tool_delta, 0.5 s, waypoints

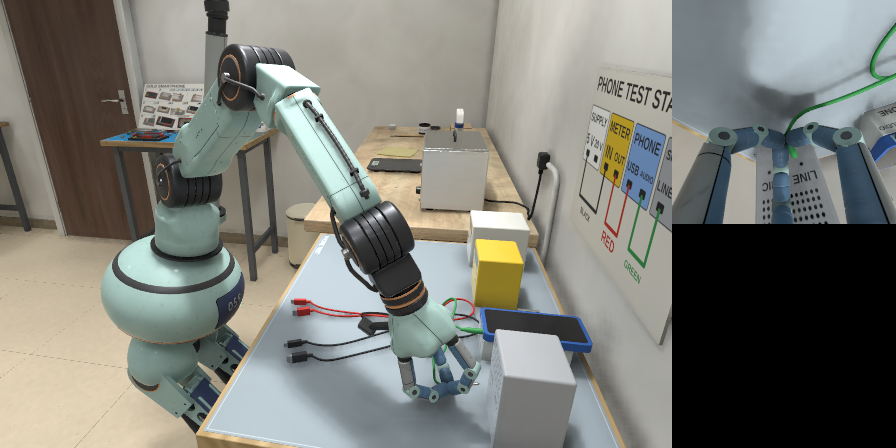R 152 457 490, 42 90 -10, 82 -33 46, 2, tips 0 -8 132, 10 6 133, -9 1 132. Base. Camera 489, -1 38 93, 100 2 0

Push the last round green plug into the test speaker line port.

R494507504500501493498t500505497i489493493m510498494 B500500500
